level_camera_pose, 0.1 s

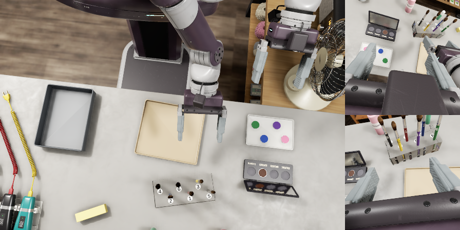R 72 764 112, -4 59 -81, -100 0 5, 94. L 245 638 225, -14 61 -78, -99 -11 9, 94. Camera 913, 0 98 22, 100 0 0
R518691278496559419400500505094 L561660306486561422401489509094

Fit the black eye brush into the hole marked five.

R516689280495559419400499505094
